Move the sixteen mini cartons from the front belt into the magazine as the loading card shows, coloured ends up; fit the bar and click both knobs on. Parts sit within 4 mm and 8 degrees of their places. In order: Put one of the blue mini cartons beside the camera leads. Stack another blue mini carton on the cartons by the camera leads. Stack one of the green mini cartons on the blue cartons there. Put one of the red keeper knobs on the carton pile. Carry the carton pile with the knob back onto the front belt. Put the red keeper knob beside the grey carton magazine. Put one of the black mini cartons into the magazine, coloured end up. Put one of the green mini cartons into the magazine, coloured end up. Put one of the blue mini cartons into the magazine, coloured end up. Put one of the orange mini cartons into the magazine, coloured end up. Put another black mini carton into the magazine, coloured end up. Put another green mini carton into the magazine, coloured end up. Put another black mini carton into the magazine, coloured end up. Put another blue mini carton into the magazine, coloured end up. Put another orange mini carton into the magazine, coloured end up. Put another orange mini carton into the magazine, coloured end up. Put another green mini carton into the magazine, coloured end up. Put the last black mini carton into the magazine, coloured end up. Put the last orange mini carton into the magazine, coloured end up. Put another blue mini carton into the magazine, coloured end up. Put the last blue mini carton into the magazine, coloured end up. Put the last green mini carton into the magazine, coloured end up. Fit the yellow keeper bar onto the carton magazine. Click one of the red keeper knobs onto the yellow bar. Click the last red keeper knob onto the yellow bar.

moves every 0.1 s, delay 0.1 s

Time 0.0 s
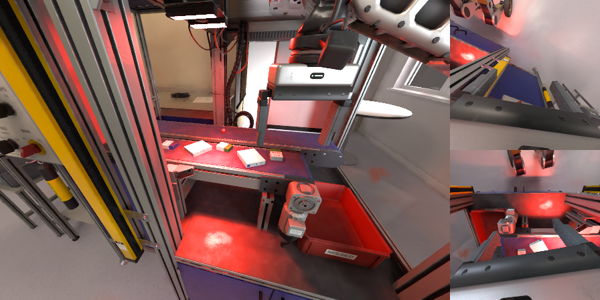C530 R530537316500600500400500500110e591512291 L383536296500600500400500500110e380501227 E500530

hold
R500508502e503499498
R501519506500501500500e506498495
R495524516501511505500e506497494
R485523528501525511500e503502499
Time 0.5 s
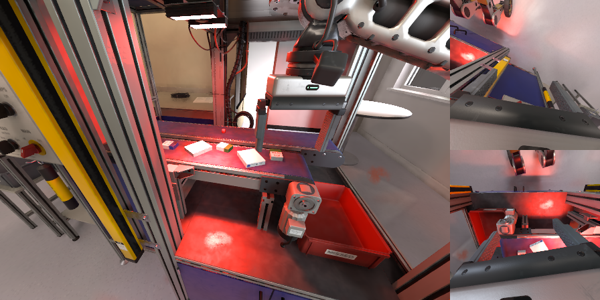C530 R530542318499600500400499502110e592511290 L383536296500600500400500500110e380501227 E500530

R477517538501537516500e498507505
R472512544501545519500e496514509
R471509546501548520500
R470508546500549521460
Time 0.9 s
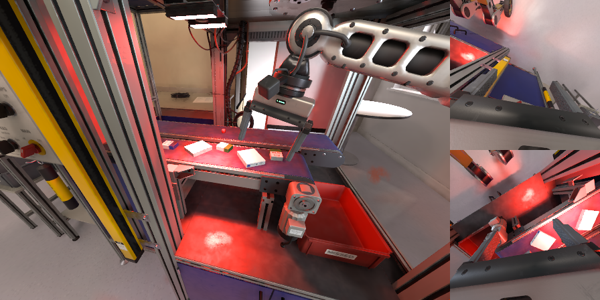C530 R520549334478597508419477554110e592514292 L383536296500600500400500500110e380501227 E500530

R470508547499549521460
R471508547498549521460
R471508547497549521482
R471508547497548521500
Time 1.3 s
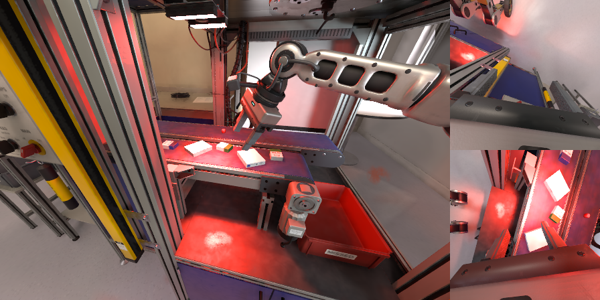C530 R508553354463589528483464592057e587518296 L383536296500600500400500500110e380501227 E500530

R471508547495548521500
R472508547494548522500e464499512
R474508544494545521500e461500511
R477506539495540519500
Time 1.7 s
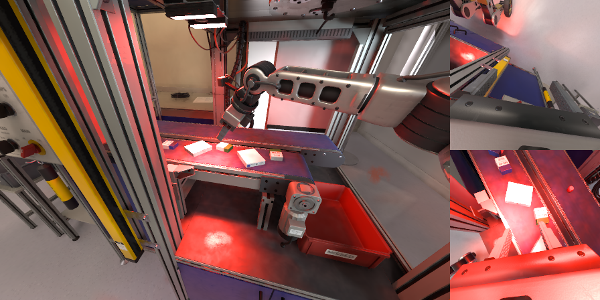C530 R496556373464580547556478580057e574519301 L383536296500600500400500500110e380501226 E500530

R481506531495533516500
R485505524496526513500
R490503515497517509500
R495501507
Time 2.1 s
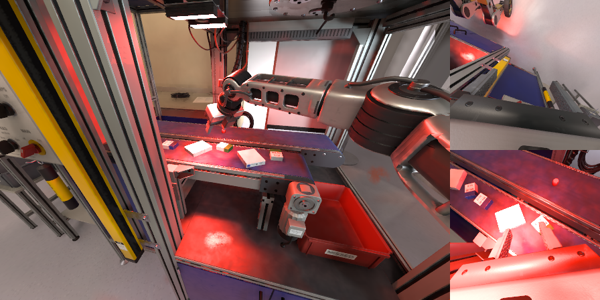C530 R489559386470577556587498549057e559521305 L383536296500600500400500500110e380501227 E500530

hold
hold
hold
R501500500
R502500500500501500500 B500500501
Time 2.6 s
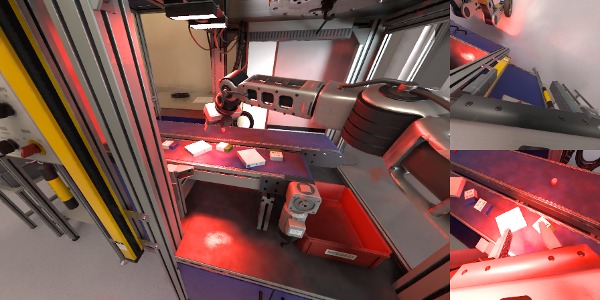C530 R489559386470577557589500546057e556522305 L383536296500600500400500500110e380501227 E500530

L499500499 B500500503
R501500500 L499500498 B500500504
R502500501 L498500497500499500500 B499500505
R504500501 B499500506
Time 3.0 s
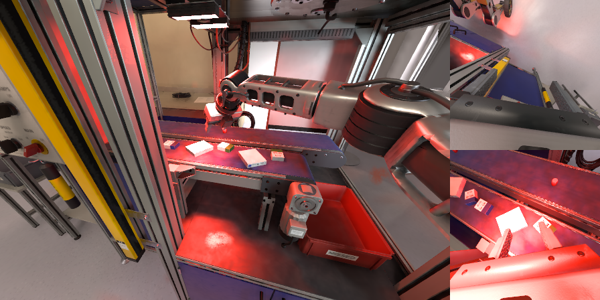C530 R489559387471577557589500545057e557521305 L383536296500600500400500499110e380501226 E500530

R506500501500501500500 L499500498 B499500507
R507500501 L499500498 B500500508
R508500501500502500500 L499500498 B500500510
R509500501 L498500498500499500500 B499500511
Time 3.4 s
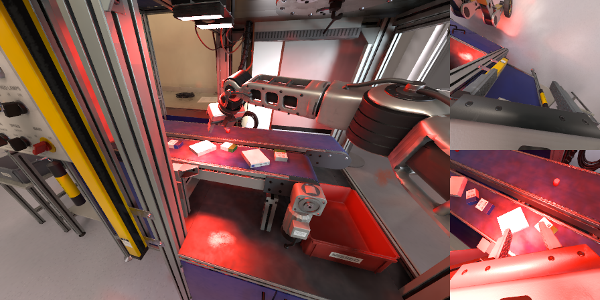C530 R492559387471577558590500544057e559521304 L382536295500600500400500499110e379502226 E500530

R511500501500502500500 L498500497 B499500512
R513500501500502500500 B499500513
R513500501500502500500 L499500498 B499500514
R515500502500503500500 L499500498500499500500 B499500515
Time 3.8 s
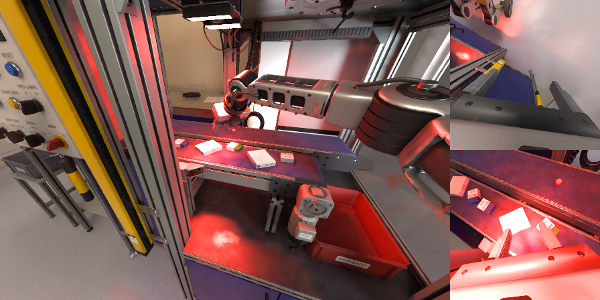C530 R497559387473577558591500542057e562521304 L382536294500600500400500498110e379502225 E500530

R516499501500503500500 L499500498 B499500516
R517500501500503500500 L499500498 B498500517
R518500501500503500500 L498500498 B498500518
R519500500500503500500 B499500519
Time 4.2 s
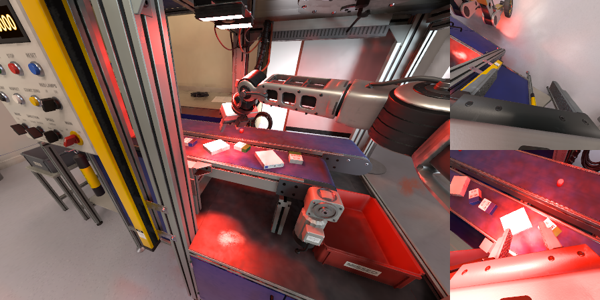C530 R503559388476577559593500538057e567521303 L381536293500600501400500497110e379503225 E500530

R521500501500504500500 L499500499 B499500519
R522501501500504500500 L499500499500499500500 B498500520
R522499500500504499500 L499500498 B498500521
R523499499500504500500 L499500497 B498500522
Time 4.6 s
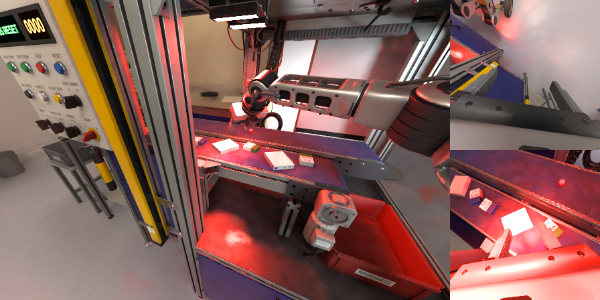C530 R513559388479576561595500533057e573520302 L381536292500600501400500496110e379503224 E500530

R524501499500504500500 B499500522
R526501499500504500500 L500500499 B498500523
R526500498500504500500 L499500499 B498500524
R526500497500505500500 L499500498 B498500524
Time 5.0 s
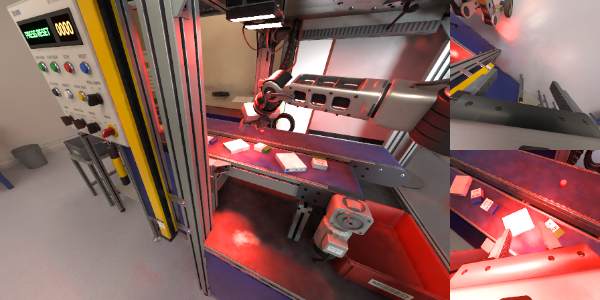C530 R523559388483576562596500527057e580520299 L381536292500600501400500496110e379503224 E500530

R527500497500505500500 L499500499500499500500 B498500524
R528500497499505500500 B498500524
R528500496500505500500e516496491 L500500499 B498500525
R527500496500505500500 B498500526
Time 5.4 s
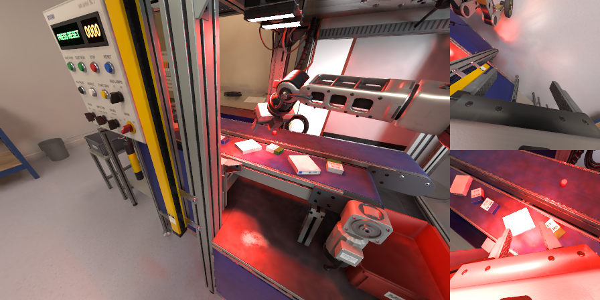C530 R535559386487577563598500520057e587520296 L380536291500600501400500495110e378504224 E500530

R528500495500504500500 L499500499 B498500526
R529500495500505500500 B498500525
R529500494500505500500 L500500500 B498500525
R529500493500505500500 B498500526
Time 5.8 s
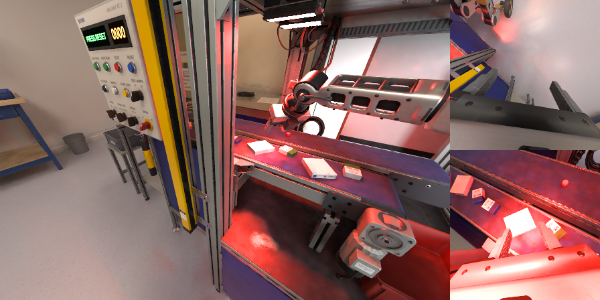C530 R547559384492576564599500512057e595519291 L380536291500600501400500495110e378504223 E500530

R529500492499505500500 B498500526
R529500492499505499500 B498500525
R529500492500505499500 B498500525
R528500491500505500500 B498499525
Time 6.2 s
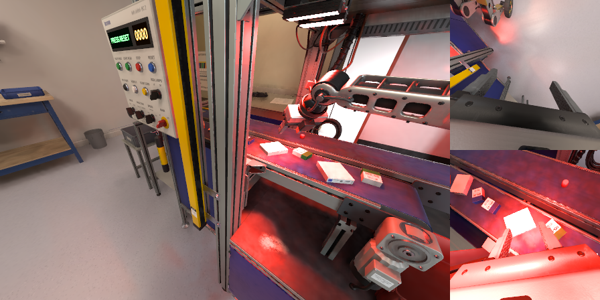C530 R559559381497577564600500505057e602520286 L380536291500600501400500495110e378504223 E500530

R527500490500505500500 B498499525
R527500490500505500500 L501499501 B498500524
R527501490500505500500e513500485 B499500524
R526500490500505500500 B499500523
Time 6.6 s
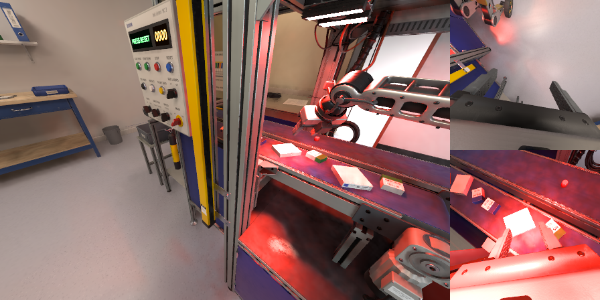C530 R571559377502577564600500498057e608521280 L380536291500600501400500495110e378504223 E500530

R525500489500505500500 L500500501 B498500523
R524500489500505500500 B498500522
R523499489500505500500 L500500501 B498500522
R524500489500504500500 L501500501500501500500 B498500521
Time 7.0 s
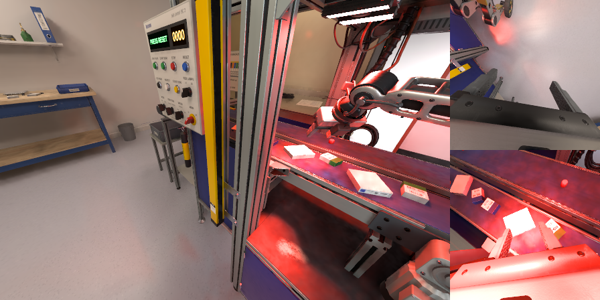C530 R581558372506576564600500491057e613522274 L380536291500600501400500495110e379503224 E500530

R523500488500504500500 L501500501 B498500520
R522500488500504500500 L501500501 B499500519
R521500489499504500500 L501500502 B499500519
R519501489499504500500 L501500502 B499500518
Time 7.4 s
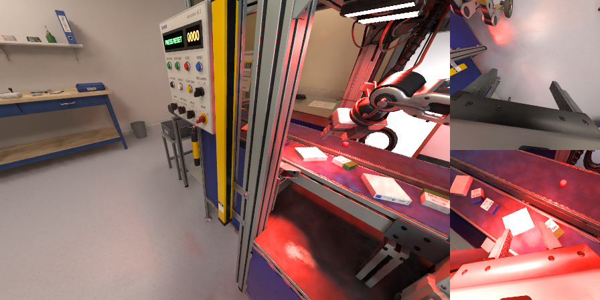C530 R591559367510576564599500485057e618524268 L381536292500600501400500496110e379503224 E500530

R518500489500504500500 L501500501 B499500517
R518500489500504500500 L501500502500501500500 B499500516
R517500490500504500500 B499500515
R516500490500503500500 L501500502 B499500514
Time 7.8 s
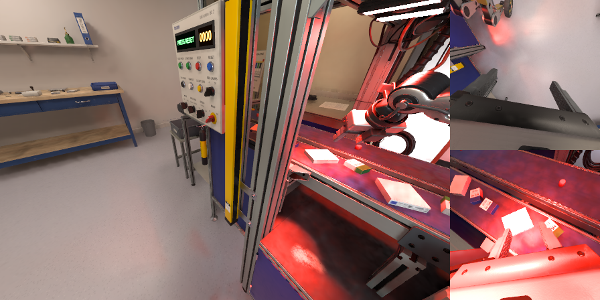C530 R599559362514577563598500479057e621526263 L381536293500600501400500497110e379503224 E500530

R515500490500503500500 L502500502 B499500513
R514500490500503500500 L502500502 B499500511
R513500491500503500500 L501500502500501500500 B499500510
R512500492500502500500 L501500502 B499500509
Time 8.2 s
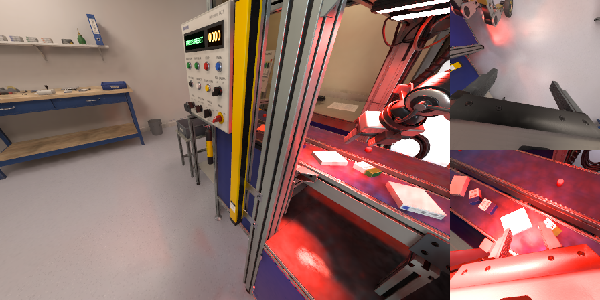C530 R605558358516577562597500475057e623528258 L382536293500600500400500497110e379502225 E500530

R510500493500502500500 L501500502 B499500509
R509500494500502500500 L501500502 B499500507
R507500495 L501500502 B500500506
R507500495500501500500 L502500503500501500500 B500500505
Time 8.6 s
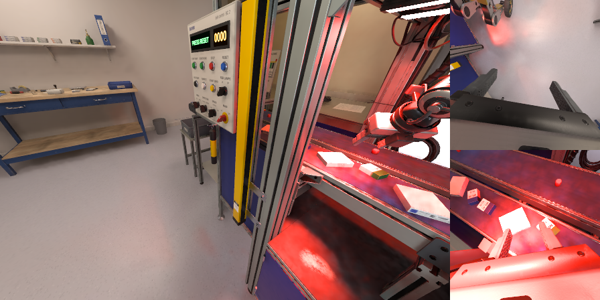C530 R609558355518576562596500472057e624529255 L382536294500600501400500498110e379502225 E500530

R506500495500502500500 L502500503 B500500504
R505500496 L502500502
R504500497 L502500502
R503500497 L502500503500501500500
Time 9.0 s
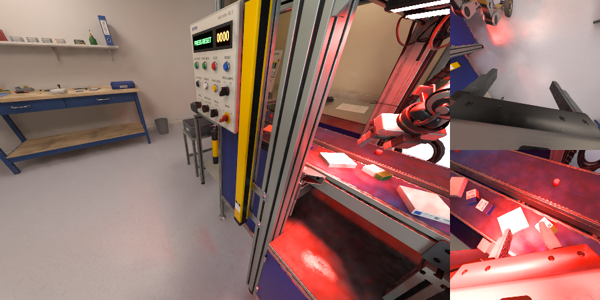C530 R612558354519576562595500470057e625530253 L383536295500600501400500499110e379502226 E500530

R502500498
hold
R501500500500501500500 L500500500
hold
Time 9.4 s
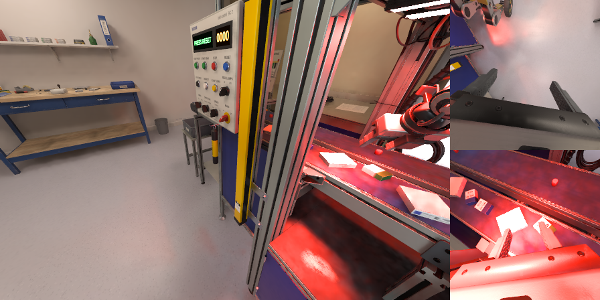C530 R612558353519576562595500470057e626531252 L383536296500600501400500500110e379501227 E500530

hold
hold
B507500503
B521500510
B537501518
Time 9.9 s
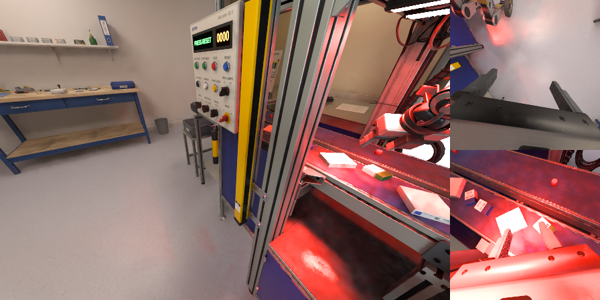C530 R613558353520576562595500469057e625531253 L383536296500600501400500500110e379501227 E500530

B549501524
R499501502 L499501501 B553501526
B550501524
B539501519
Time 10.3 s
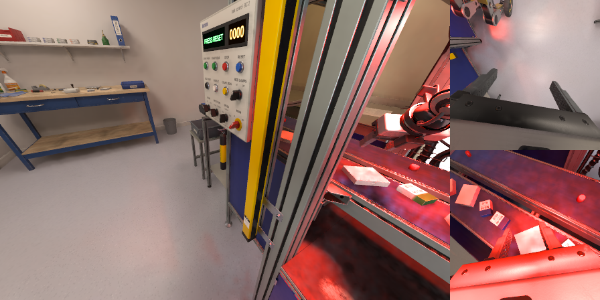C530 R612559353520576561595500469057e625530252 L383536296500600501400500500110e379501226 E500530

R501499498 B523500511
L501499498
hold
hold
